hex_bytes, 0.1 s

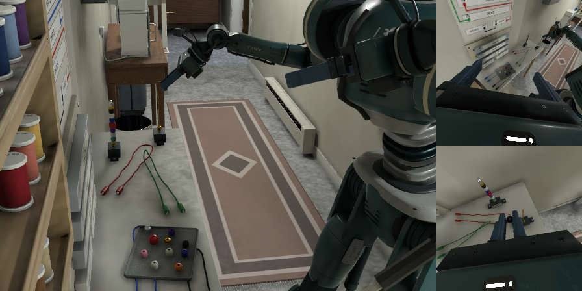R -149 523 1516, -73 68 -2, -2 1 100, 15. L 148 233 731, -68 43 60, 69 9 72, 110. Base. Camera 719, 1 43 90, 100 -2 0

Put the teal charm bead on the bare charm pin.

8048587FF7E5800827E77800800800800800800000800800800
